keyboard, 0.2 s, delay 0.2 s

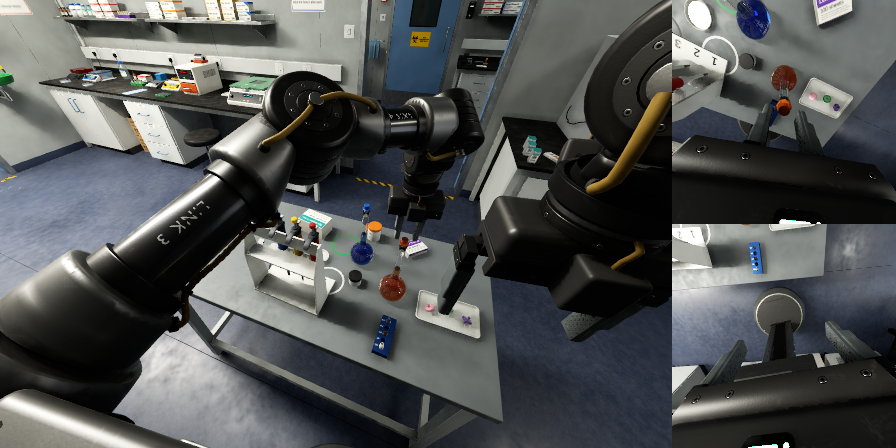R 173 231 125, 0 100 0, 97 0 -23, 110. L 170 415 427, 0 100 0, 98 0 -18, 32. Camera 673, 0 67 75, 100 0 0

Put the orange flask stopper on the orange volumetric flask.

L> a11 r23 s11
